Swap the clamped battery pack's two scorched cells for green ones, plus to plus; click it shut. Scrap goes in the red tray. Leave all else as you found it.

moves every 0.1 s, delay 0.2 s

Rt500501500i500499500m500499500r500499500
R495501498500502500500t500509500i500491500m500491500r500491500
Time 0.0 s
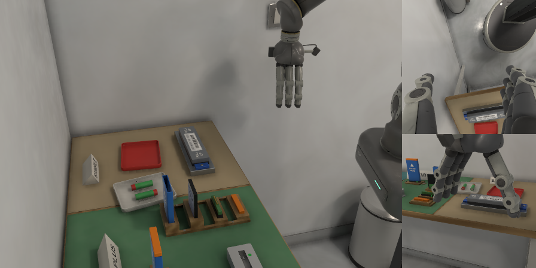C529 R571632567500600500497500400152t500408676i530590678m500590678r470590678e625511503

R487502495500506500500t500512500i500488500m500488500r500488500
R475504491500510500500t500511499i500489499m500489499r500489499
R463506488500515500500t500508499i500490499m500490499r500490499
R455508485500518500500t500507500i500489500m500489500r500489500
R452508484500520500500t500506500i500488500m500488500r500488500
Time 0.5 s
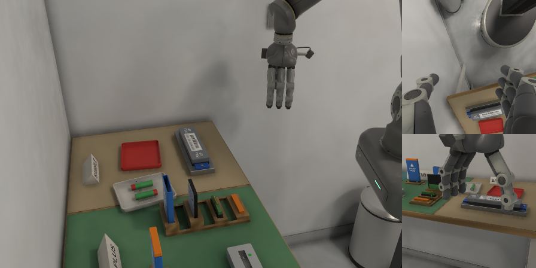C529 R565633565500600500488500401136t500419676i530578678m500578678r470578678e621511503

R451508483500520500500t500507500i500488500m500488500r500488500
R452508483500520500500t500507499i500488500m500488500r500488500
R452508483501520500500t500508499i500488500m500488500r500488500
R451508483501520500500t500509500i500488500m500488500r500488500
R453509484500520500500t500510500i500495500m500495500r500495500e470513504
